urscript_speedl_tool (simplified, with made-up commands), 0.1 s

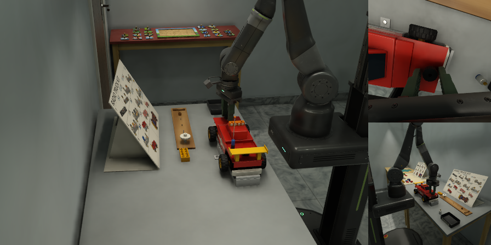R 167 670 1324, 1 100 0, -43 0 90, 33. Base. Camera 776, 0 47 88, 100 0 0

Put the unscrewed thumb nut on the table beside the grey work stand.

speedl(in_tool([0.001, 0.001, -0.004, 0.00, -0.01, 0.27]), a=5)
rq_move(204)
set_base([0.000, 0.000, 0.00])
